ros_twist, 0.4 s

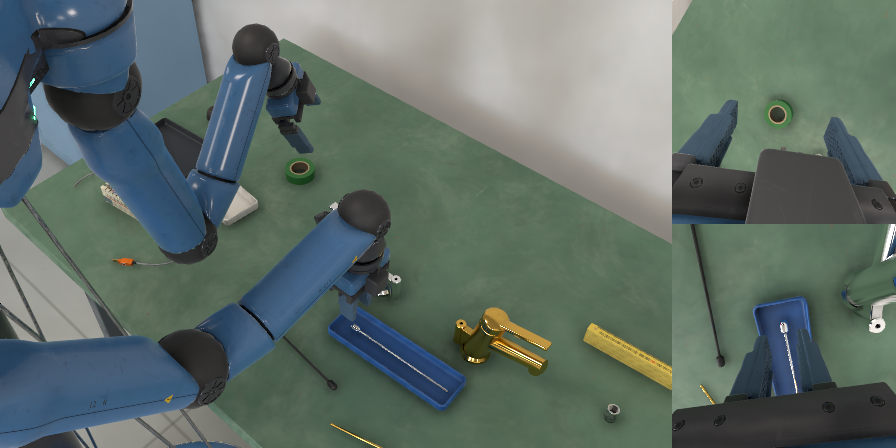R 389 271 79, -7 5 -100, 50 86 1, 29. L 250 590 182, 27 31 -91, 4 -95 -31, 94. Camera 516 -467 1072, -14 67 -73, 98 18 -3

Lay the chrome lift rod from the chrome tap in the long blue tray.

right_twist: {linear: {x: 0.010, y: -0.007, z: 0.111}, angular: {x: -0.01, y: 0.00, z: 0.00}}
right_gripper: {position: 0.029}
left_twist: {linear: {x: 0.000, y: 0.000, z: 0.000}, angular: {x: 0.00, y: 0.00, z: 0.00}}
left_gripper: {position: 0.094}
